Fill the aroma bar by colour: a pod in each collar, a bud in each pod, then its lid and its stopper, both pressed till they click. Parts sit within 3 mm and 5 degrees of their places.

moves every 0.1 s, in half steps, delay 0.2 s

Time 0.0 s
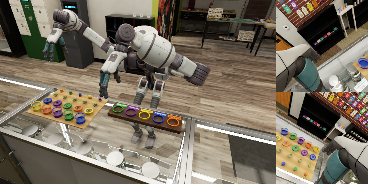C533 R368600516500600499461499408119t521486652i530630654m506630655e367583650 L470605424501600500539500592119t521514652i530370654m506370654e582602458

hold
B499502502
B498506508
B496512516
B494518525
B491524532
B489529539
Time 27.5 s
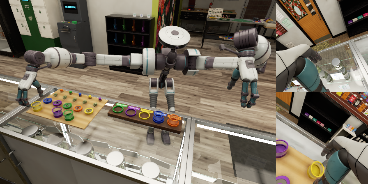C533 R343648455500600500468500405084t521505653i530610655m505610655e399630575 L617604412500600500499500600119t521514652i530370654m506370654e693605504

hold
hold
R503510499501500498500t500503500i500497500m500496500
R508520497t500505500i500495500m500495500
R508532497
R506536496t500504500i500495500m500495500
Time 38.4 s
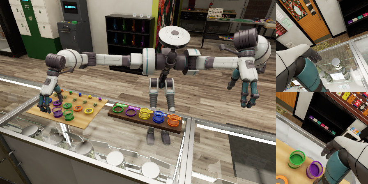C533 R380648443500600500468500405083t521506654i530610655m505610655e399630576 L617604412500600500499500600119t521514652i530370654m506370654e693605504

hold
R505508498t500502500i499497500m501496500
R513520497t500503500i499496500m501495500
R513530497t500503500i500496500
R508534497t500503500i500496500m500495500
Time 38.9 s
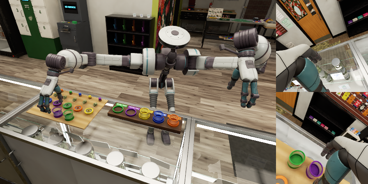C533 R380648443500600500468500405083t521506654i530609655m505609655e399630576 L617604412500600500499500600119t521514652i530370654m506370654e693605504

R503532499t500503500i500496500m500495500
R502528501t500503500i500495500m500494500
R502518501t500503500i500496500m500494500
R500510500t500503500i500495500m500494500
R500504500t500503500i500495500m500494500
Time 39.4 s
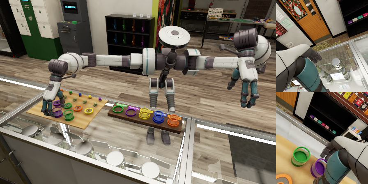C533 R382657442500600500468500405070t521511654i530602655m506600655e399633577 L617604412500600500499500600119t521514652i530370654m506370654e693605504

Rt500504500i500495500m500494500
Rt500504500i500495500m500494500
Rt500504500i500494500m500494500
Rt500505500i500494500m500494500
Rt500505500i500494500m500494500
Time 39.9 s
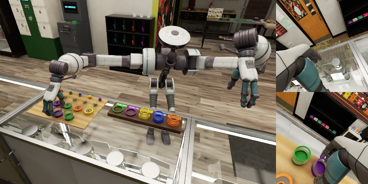C533 R382658442500600500468500405056t522516654i530594655m506591655e399633578 L617604412500600500499500600119t521514652i530370654m506370654e693605504

Rt500505500i500494500m500494500
Rt500500499i500494500m500499499
R500494500t500505499i500498499m500497498
R500486500t500513498i500494498m500496498
R503470499t501521497i500491497m500493498
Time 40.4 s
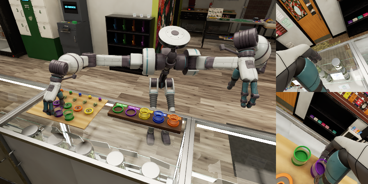C533 R382657442500600500468500405049t522517653i530587655m506586655e399633578 L617604412500600500499500600119t521514652i530370654m506370654e693605504

R509456500t501522497i500489498m500493498
R529446501i500488498m500492498
R551446501e502486487
R578460501e501494489
R597478502
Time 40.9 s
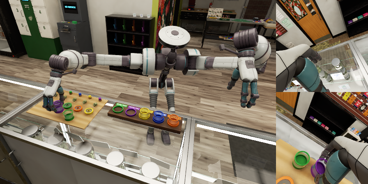C533 R385648442500600500468500405046t522520653i530587655m506585655e399631576 L617604412501600500499500600119t521514652i530370654m506370654e693605504

R610492503
R613496502
R613500502
R613502502
R613502502
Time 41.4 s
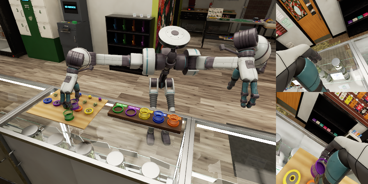C533 R411644443499600499468499405046t521520653i530587655m506585655e399629575 L617604412501600500499500600119t521514652i530370654m506370654e693605504

R613500502
R613500502
R613500502e509476469
R613500502
R611502502
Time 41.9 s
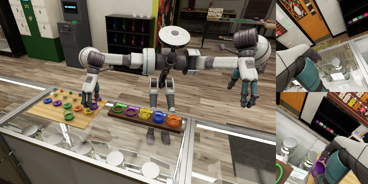C533 R439644444499600500468499405046t521520653i530587655m506585655e401624571 L617604412501600500499500600119t522514652i530370654m506370654e693605504

R610500503
R610500503
R610500503
R606500502e524460452
R593498502
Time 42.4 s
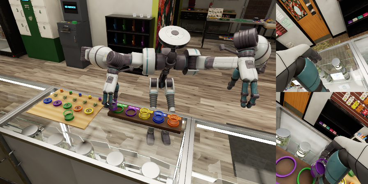C533 R468645445500600500468500405046t521520653i530587655m506585655e405615561 L617604412501600500499500600119t521514652i530370654m506370654e693605504

R575500502
R555500501
R541500503
R522500500
hold
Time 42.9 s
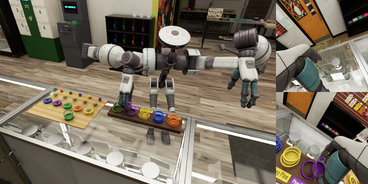C533 R488645446500600500468500405046t521520653i530587655m506585655e411606550 L617604412500600500499500600119t521514652i530370654m506370654e693605504

R500500500
hold
hold
R506508492
R512516486
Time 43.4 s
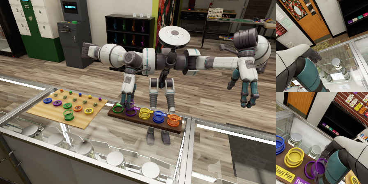C533 R490645446500600500468500405046t521520653i530587655m506585655e412604549 L617604412501600500499500600119t521514652i530370654m506370654e693605504

R513522487
R509522491
R504520497
R500516500
R499512502
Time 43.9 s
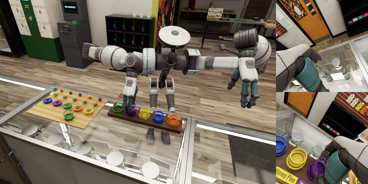C533 R492649443500600500468500405046t521520653i530587655m506585655e413604546 L617605412500600500499500600119t521514652i530370654m506370654e693605504

R500512500
R500514500t502520497i499487497e496512498
R500512500
R500508500
hold
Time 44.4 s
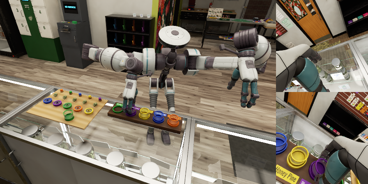C533 R492652444500600500468500405046t522520653i530587655m506585655e413605546 L617604412500600500499500600119t521514652i530370654m506370654e693605504

hold
hold
Rt501510499i500494499m500496499
R500498500t499500500i500499500m500499500
Rt500499500i500501500m500501500
hold
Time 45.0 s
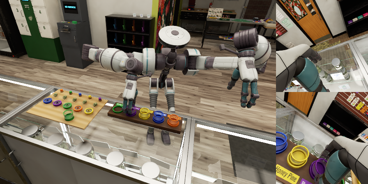C533 R492653444500600500468500405046t522519653i530587655m505585655e413606546 L617604412500600500499500600119t521514652i530370654m506370654e693605504

Rt501500500i500501500m500501500
R500498500t500499500i500501500m500501500
R500488500t500496500i500505500m500506500
R497476501t499493500i500512500m500512500
R485464499t499492500i500513500m500515500
R468458497t500491500i500513500m500515500
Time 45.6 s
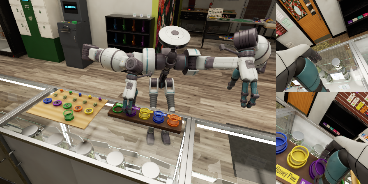C533 R492652444500600500468500405052t522516653i530590655m505588655e413606546 L617604412500600500499500600119t521514652i530370654m506370654e693605504

R437466496t500491500i500511499m500513499
R413482495
R394496492t500497500i500504500e471544546
R390502492t500501500e471550546
R387506493
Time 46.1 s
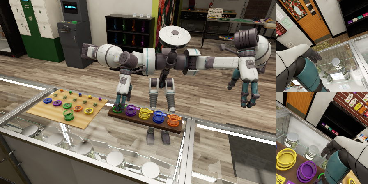C533 R481644443500600500468500405085t521504653i530609654m505609654e410607552 L617604412500600500499500600119t521514652i530370654m506370654e693605504

R387506493t500503500
R389506494t500502500
R390508492
R388506491
R388506491
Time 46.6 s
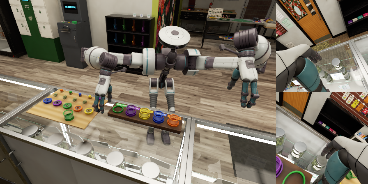C533 R453645441500600500468500405084t521505653i530610655m505610654e403618563 L617604412500600500499500600119t521514652i530370654m506370654e693605504

R387506493
R387508493
R390508492
R392508493e496520509
R404506495
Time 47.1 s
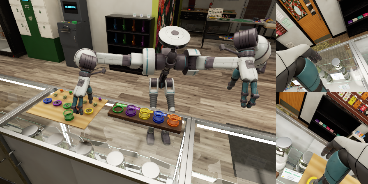C533 R427646439501600500468500405084t521505653i530610655m505610654e401624570 L617604412500600500499500600119t521514652i530370654m506370654e693605504

R420506494
R442502496
R459502497
R479500498
R492500498
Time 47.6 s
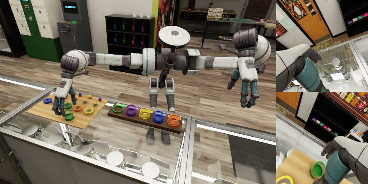C533 R402648437501600500468500405084t521505653i530610655m505610654e400627571 L617604412500600500499500600119t521514652i530370654m506370654e693605504

hold
hold
R507510499t500502500i500499500m501498500
R511520496t500505500i500496500m501495500
R511530496m500495500
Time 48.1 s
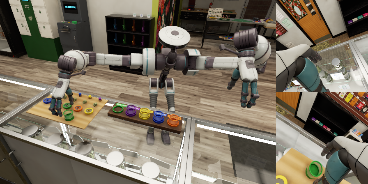C533 R399648436500600500468500405084t521505653i530610655m505610654e400627571 L617604412500600500499500600119t521514652i530370654m506370654e693605504

R508534497t500505500i500496500m500495500
R505532498t500504500i500496500m500495500
R503526499t500504500i500496500m500495500
R500518500t500504500i500496500m500495500
R499512502t500504500i500495500m500495500
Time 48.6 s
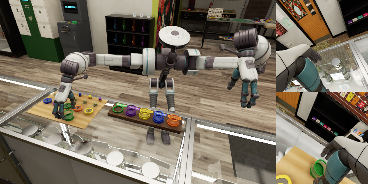C533 R401654436500600500468500405074t522511653i530606655m506604654e400629572 L617604412500600500499500600119t521514652i530370654m506370654e693605504

Rt500504500i500495500m500495500
Rt500504500i500495500m500495500
R501500498t500504500i500495500m500495500
Rt500504500i500495500m500495500
Rt500504500i500494500m500495500
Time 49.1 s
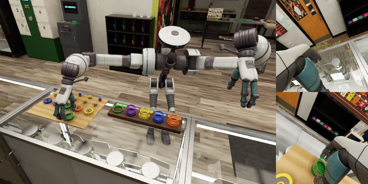C533 R401658436500600500468500405061t522516653i530598655m506597654e400630573 L617604412500600500499500600119t521514652i530370654m506370654e693605504

Rt499504500i500494500m500495500
Rt499504500i500494500m500495500
R500498500t499500500i500499500m499500500
R500494500t501507499i500496499m500499499
R502486501t502515498i500492498m500497499
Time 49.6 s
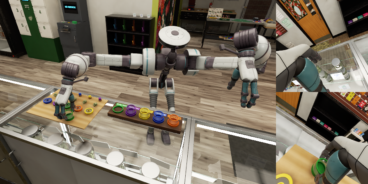C533 R401658436500600500468500405049t521521653i530590655m506590655e400630573 L617604412500600500499500600119t521514652i530370654m506370654e693605504

R513474504t502520496i500488497m501494498
R528466507
R552468512t502520496i500487497m500492498
R574476517t501519497
R596484523
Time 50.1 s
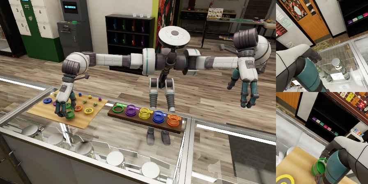C533 R403653436500600500468500405046t522523653i530589654m506589654e400629572 L617604412501600500499500600119t521514652i530370654m506370654e693605504

R608486525
R614490527
R614488527e503490490
R615488528e504490482
R615488526
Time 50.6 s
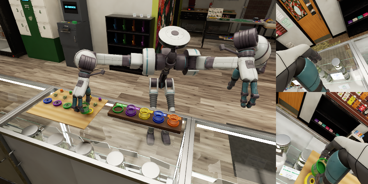C533 R424649441499600499468499405046t521523653i531589654m505589654e400627573 L617604412501600500499500600119t521514652i530370654m506370654e693605504

R613488525
R606488524
R594490522
R580492520
R560494514
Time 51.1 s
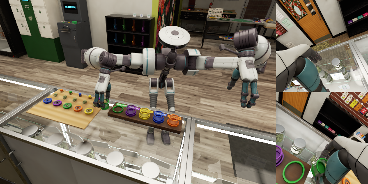C533 R453646448499600499468499405046t521523653i531589654m505589654e401622568 L617604412501600500499500600119t521514652i530370654m506370654e693605504

R542496510t503520497i499487498
R522498504
hold
hold
hold
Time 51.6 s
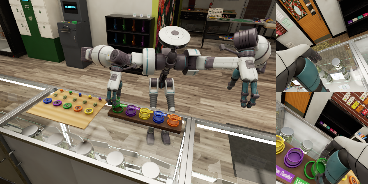C533 R470645453500600500468500405046t522523653i530589655m505589654e404617564 L617604412500600500499500600119t521514652i530370654m506370654e693605504

R507508495
R514516489
R514522489
R511522492
R504518497
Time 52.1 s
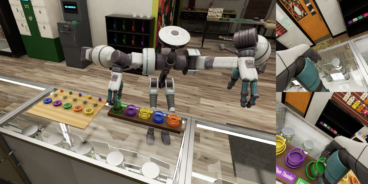C533 R471646452500600500468500405046t522523653i530589655m505588654e404616563 L617604413501600500499500600119t521514652i530370654m506370654e693605504

R502514501
R500514500
R500514500
R500514500
R500512500
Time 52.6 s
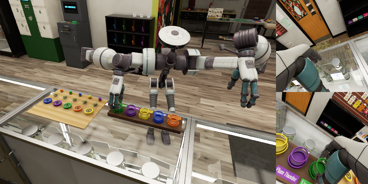C533 R472650451500600500468500405046t522523653i530589655m505588654e404616562 L617604412501600500499500600119t521514652i530370654m506370654e693605504

R500508500
hold
hold
Rt500510499i499493499m501497500
R500498500t500499500i500499500m500499500
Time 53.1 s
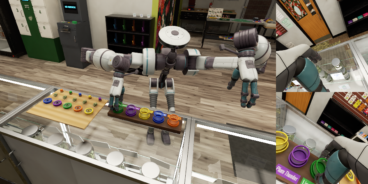C533 R472653451500600500468500405046t522523653i530589655m505588654e404617562 L617604412500600500499500600119t521514652i530370654m506370654e693605504

Ri500501500m500501500
hold
Rt500501500i500501500m500501500
R500496500t500499500i500501500m500501500
R500484500t500496500i500505500m500506500
R500468500t500492500i500511500m500510500e503496495
R500456500t500491500i500512500m500512500
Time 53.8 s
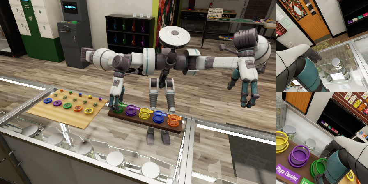C533 R472653451500600500468500405050t522520653i530591655m505590654e404617562 L617604412500600500499500600119t521514652i530370654m506370654e693605504

R500456500t500490500i500511500m500511500
R500470500t500495500
hold
hold
hold
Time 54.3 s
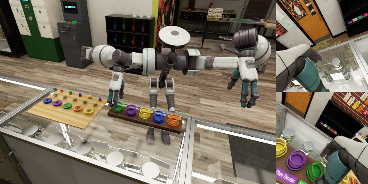C533 R472644451500600500468500405074t522510654i530605655m505604655e405615561 L617604412500600500499500600119t521514652i530370654m506370654e693605504

hold
Rt500498500i499504500m501495498
Rt499491500i496511500m501477488
Rt499483500i493518499m502454464
Rt500481498i493517498m502456446
Rt501486498i495512497m502474453
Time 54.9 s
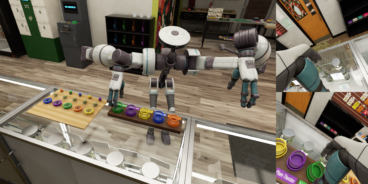C533 R472644451500600500468500405078t522506654i529611655m506598651e405615561 L617604412500600500499500600119t521514652i530370654m506370654e693605504

Rm501492474
Rm501499491
Ri500501500
hold
hold
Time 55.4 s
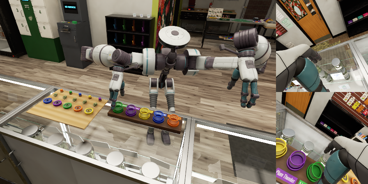C533 R472644451500600500468500405085t522486652i522629652m508554594e405615561 L617604412500600500499500600119t521514652i530370654m506370654e693605504

hold
R495494502t500502501i500498501
R487488505t500505501i500495501
R470490512500504500500t500508501i500492502
R454498520500508500500t500510501i500491501
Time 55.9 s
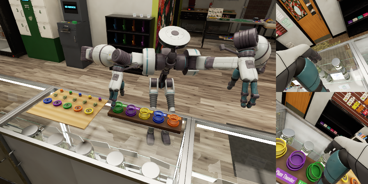C533 R472643451500600500468500405085t522487652i522629653m509555593e405615561 L617605412500600500499500600119t521514652i530370654m506370654e693605504

R437506529499514502500t499512501i499493500
R423512533497518501500i499495498
R414518538497522501500
R412524539499524502500t500502498
R412528539499524502500t500505499i500499499
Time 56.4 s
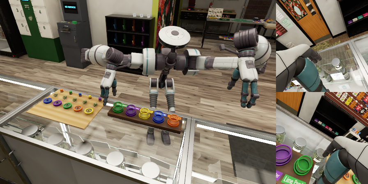C533 R457644457500600499458499409060t521502655i521611657m509555593e401622569 L617604412500600500499500600119t521514652i530370654m506370654e693605504

R417532537498522504500t500508500i500494500
R426528532498518504500t500510500i500491500
R439524528499514502500t500505500i500496500
R454518520t500504500i500496500m500500499
R467514513502504501500t500498500i500499500
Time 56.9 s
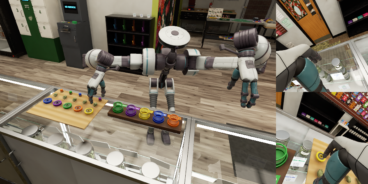C533 R436650466499600497442497418048t521511654i521604655m509555593e398637583 L617604412500600500499500600119t521514652i530370654m506370654e693605504

R481506506t500502500i500495500
Rt500503500
hold
Rt500501500
Rt500508499i501491499m500500498
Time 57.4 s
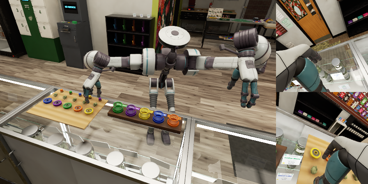C533 R430653468498600497440497420043t521514654i521600655m509555592e397643587 L617604412500600500499500600119t521514652i530370654m506370654e693605504

R503506499t500502500i500497500m500500501
R506516496t500504500i500495500
R509526496t500504500i500496500
R507532495500502500500t500504500
R504534496t500504500i500495500
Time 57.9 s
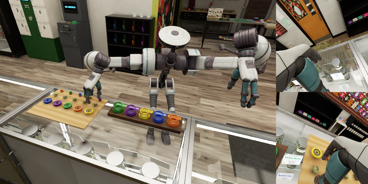C533 R431655468498600497440497420036t521518653i521594655m509555593e397643587 L617604412500600500499500600119t521514652i530370654m506370654e693605504

R503530499t500504500i500496500
R502522501t500504500i500496500
R500514500t500504500i500496500
R500508500t500504500i500496500
Rt500504500i500496500
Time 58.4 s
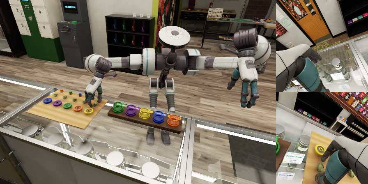C533 R432662467498600497440497420026t521525653i522587654m509555593e397644588 L617604412500600500499500600119t521514652i530370654m506370654e693605504

Rt500505500i500496500
Rt500505500i500496500
Rt500505500i500496500
Rt500505500i500496500
Rt500501500i500499500
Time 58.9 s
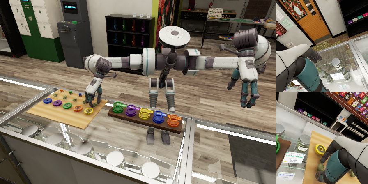C533 R432662467498600497440497420018t521530653i523582655m509555593e397645588 L617604412500600500499500600119t521514652i530370654m506370654e693605504

R500498500t500503499i500497499m500500498
Rt501505498i501495498m500499496
R500498500
R500498500t501506499i501494499m500500496
R500496500t500506499m500500496
R500494500m500500496
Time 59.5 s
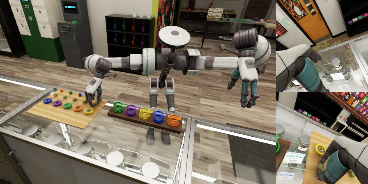C533 R432662467498600497440497420013t522533653i523580654m509554590e397645588 L617604412500600500499500600119t521514652i530370654m506370654e693605504

R500492500m500500496
R500486500
R503478499m500500496
R514470494
R530464488
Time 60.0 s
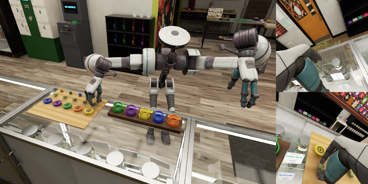C533 R432660467498600497440497420012t521534653i524579654m509554584e397644587 L617604412500600500499500600119t521514652i530370654m506370654e693605504

R552460481
R571458473
R588458466500498500500t501505499m500501499e514422431
R599458462502494501500
R605466460503490499500
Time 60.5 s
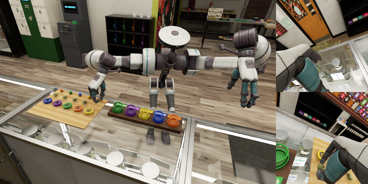C533 R441651464498600497439497420011t521535653i524578654m509554581e398633580 L617604412501600500499500600119t522514652i530370654m506370654e693605504

R607474460504488497500
R610486459502488496500
R611494457502488496500e538438423
R611498457501488498500e545442419
R611500457504488497500e545446422
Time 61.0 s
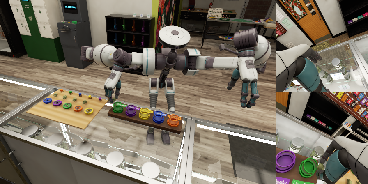C533 R465644455499600499445499416011t521535653i524578654m509555581e405613561 L617604412501600500499500600119t522514652i530370654m506370654e693605504

R613498458502486496500e552446423
R612500460502488496500e556452423
R612500460501488498500e561454423
R610500459501488498500e564460425
R611498457501488498500e569462425
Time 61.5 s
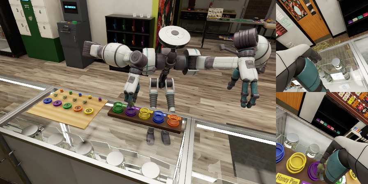C533 R494643445500600502455502411011t521535652i524578654m509555581e418599540 L617604412501600500499500600119t521514652i530370654m506370654e693605504

R611500457502488496500e572468426
R613498458502488496500e576470428
R610500459501490498500e579474432
R607498460501492498500e581476435
R598500464e579482441
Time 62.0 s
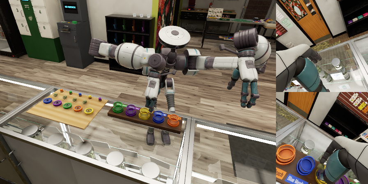C533 R525644434501600505465505407011t521535652i524578654m509555581e437589521 L617605412501600500499500600119t521514652i530370654m506370654e693605504

R583500468e569486452 L500500500
R566506475e557492461
R546512483
R527514491
R511512496
